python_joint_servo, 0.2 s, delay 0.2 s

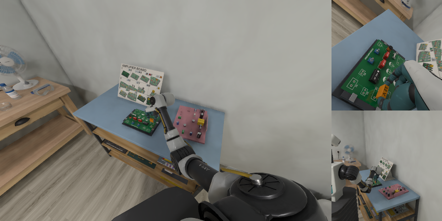R joints 36 3 85 25 -89 -34, 593 -185 64, 0 0 -100, 78 63 0, 13, tips 15 27 124, 15 65 125, 6 44 63, -10 42 56, -22 42 51. Torso joints 349. Base. Head -26 41. Camera 86 -39 636, 65 -33 -68, -43 -90 1
arm.servo_j([0.627, 0.057, 1.481, 0.443, -1.551, -0.591])
arm.gripper.move(0.013)
arm.move_thumb(0.015, 0.027, 0.124)
arm.move_index(0.015, 0.065, 0.125)
arm.move_middle(0.006, 0.044, 0.063)
arm.move_ring(-0.010, 0.042, 0.056)
arm.move_little(-0.022, 0.042, 0.051)
torso.move(0.349)
base.move(0.000, 0.000, 0.000)
head.move(-0.450, 0.720)

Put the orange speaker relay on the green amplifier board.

arm.servo_j([0.624, 0.051, 1.467, 0.437, -1.533, -0.603])
arm.gripper.move(0.000)
arm.move_thumb(0.016, 0.041, 0.120)
arm.move_index(0.017, 0.052, 0.121)
arm.move_ring(-0.010, 0.043, 0.056)
arm.move_little(-0.021, 0.042, 0.051)
head.move(-0.448, 0.721)
